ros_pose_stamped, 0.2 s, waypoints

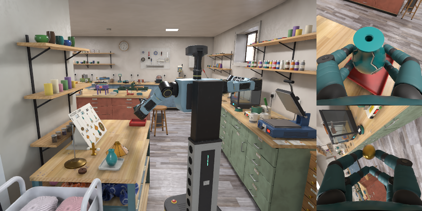R 456 -613 1147, 58 -57 -58, -34 47 -81, 19, tips 19 -18 131, 19 17 130, -19 6 127, -19 -6 127. L 663 322 948, 82 13 -55, 16 -99 0, 52, tips 19 33 131, 19 -35 131, -19 -37 131, -19 36 131. Base. Camera -1328 713 1441, 94 -28 -21, -29 -96 1
right_pose: {position: {x: 0.4562, y: -0.6133, z: 1.1469}, orientation: {x: -0.305, y: 0.834, z: -0.416, w: 0.198}}
right_gripper: {position: 0.0191}
right_thumb: {thumb_x: 0.0189, thumb_y: -0.0179, thumb_z: 0.1308}
right_index: {index_x: 0.0186, index_y: 0.0174, index_z: 0.1302}
right_middle: {middle_x: -0.0186, middle_y: 0.0057, middle_z: 0.1268}
right_ring: {ring_x: -0.0186, ring_y: -0.0057, ring_z: 0.1270}
left_pose: {position: {x: 0.6628, y: 0.3219, z: 0.9478}, orientation: {x: -0.878, y: -0.071, z: -0.471, w: 0.037}}
left_gripper: {position: 0.0524}
left_thumb: {thumb_x: 0.0188, thumb_y: 0.0334, thumb_z: 0.1307}
left_index: {index_x: 0.0186, index_y: -0.0352, index_z: 0.1310}
left_middle: {middle_x: -0.0186, middle_y: -0.0372, middle_z: 0.1309}
left_ring: {ring_x: -0.0186, ring_y: 0.0360, ring_z: 0.1309}
base: {forward: 0.0000, left: 0.0000, turn_left: 0.000}

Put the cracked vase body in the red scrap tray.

right_pose: {position: {x: 0.4558, y: -0.6133, z: 1.1472}, orientation: {x: -0.305, y: 0.833, z: -0.416, w: 0.197}}
right_gripper: {position: 0.0043}
right_thumb: {thumb_x: 0.0189, thumb_y: -0.0038, thumb_z: 0.1257}
right_index: {index_x: 0.0176, index_y: -0.0066, index_z: 0.1192}
right_middle: {middle_x: -0.0186, middle_y: -0.0043, middle_z: 0.1215}
right_ring: {ring_x: -0.0186, ring_y: 0.0050, ring_z: 0.1217}
left_pose: {position: {x: 0.6647, y: 0.3151, z: 0.9128}, orientation: {x: -0.878, y: -0.071, z: -0.471, w: 0.037}}
left_gripper: {position: 0.0375}
left_thumb: {thumb_x: 0.0186, thumb_y: 0.0225, thumb_z: 0.1286}
left_index: {index_x: 0.0186, index_y: -0.0161, index_z: 0.1273}
left_middle: {middle_x: -0.0186, middle_y: -0.0160, middle_z: 0.1273}
left_ring: {ring_x: -0.0186, ring_y: 0.0150, ring_z: 0.1272}
base: {forward: -0.0001, left: 0.0001, turn_left: 0.000}
